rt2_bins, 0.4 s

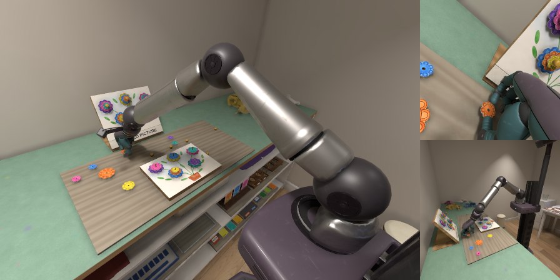R 697 314 30, 0 0 -100, 97 25 0, 12, tips 17 27 107, 17 65 108, 6 43 68, -9 40 61, -21 40 55. Base. Camera -3 366 542, 69 -47 -56, -51 -86 9

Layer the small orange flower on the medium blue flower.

0 95 80 159 128 128 127 255 128 128 128 128 127 128 128 128 126 128 128 127 128 128 127 128 128 128
